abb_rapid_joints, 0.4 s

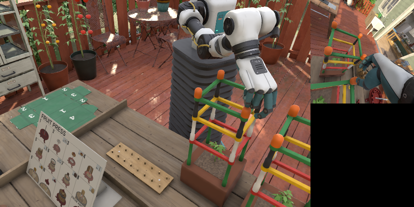R joints 80 16 50 8 -93 -6, 672 -394 493, 1 0 -100, 99 -11 1, 32, tips 15 24 124, 23 71 125, 6 71 125, -10 40 66, -21 40 59. Torso joints 399. Base. Camera 991 -854 869, -72 36 -59, 45 89 0
MoveAbsJ [79.7,16.2,50.5,8.3,-92.6,-5.7], vmax, fine, tool0;
g_MoveTo 31.8;
Set_thumb [14.9,23.9,124.0];
Set_index [23.4,70.7,125.0];
Set_middle [6.2,70.8,124.9];
Set_ring [-10.0,40.4,65.9];
Set_little [-21.0,39.6,59.2];
Set_torso [399.2];
Set_base [0.0,0.0,0.0];

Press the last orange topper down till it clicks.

MoveAbsJ [78.0,16.6,49.2,9.1,-90.2,-6.0], vmax, fine, tool0;
g_MoveTo 32.2;
Set_thumb [15.0,22.8,124.3];
Set_index [23.4,71.3,125.1];
Set_middle [6.1,71.4,124.9];
Set_ring [-10.1,40.5,65.3];
Set_little [-20.7,39.6,59.3];
Set_base [-0.1,0.1,0.0];
